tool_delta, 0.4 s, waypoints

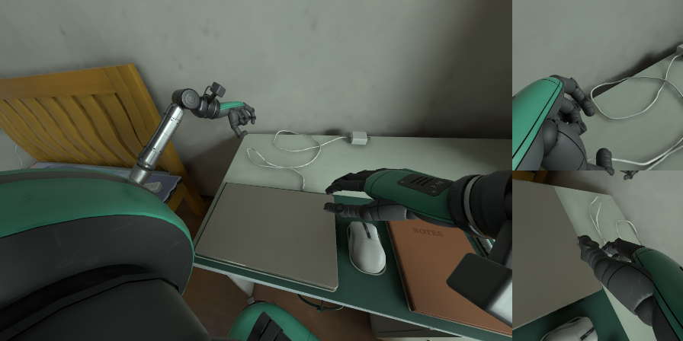R 150 295 144, -5 100 6, -42 -8 91, 24, tips 69 87 86, 31 122 114, 6 131 120, -20 123 116, -44 104 100. L -63 312 509, 44 89 -9, -45 13 -88, 27, tips 16 -18 107, 16 -74 108, 6 -44 74, -10 -40 66, -22 -40 60. Base. Head 39 35. Camera 1213, -10 71 70, 99 14 0

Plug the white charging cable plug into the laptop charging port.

R500500500500500500499t500500500i500500501m500500500r500500500l500500500 L504518517489493533490t500497498i501507499m500500500r500500500l500500500 B500500500
